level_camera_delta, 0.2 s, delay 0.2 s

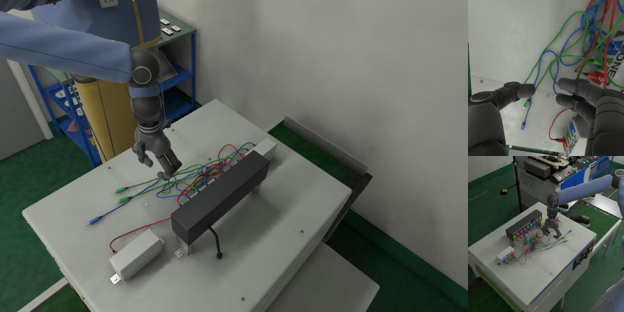R -173 788 633, 1 100 0, 85 -1 -53, 36, tips 0 -30 159, 15 29 160, -15 29 160. Base. Camera 887, 7 74 67, 100 -9 0

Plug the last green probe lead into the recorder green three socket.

R407525484493550493501t500500500i500501500m500500500
